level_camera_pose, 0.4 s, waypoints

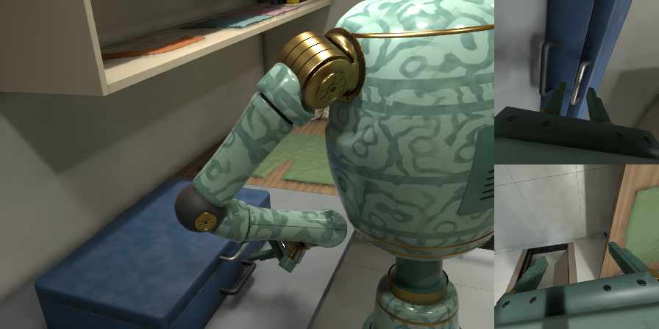R 496 565 1397, 15 91 39, -94 0 34, 110. L -47 618 950, -82 42 39, -39 -91 17, 38. Base. Camera 748, -3 39 92, 100 9 0
R624641599515591539406500534110 L488654487418542539461409517038 B500500500

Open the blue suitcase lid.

R624641599514591539406500534110 L481657490419543539460410517032
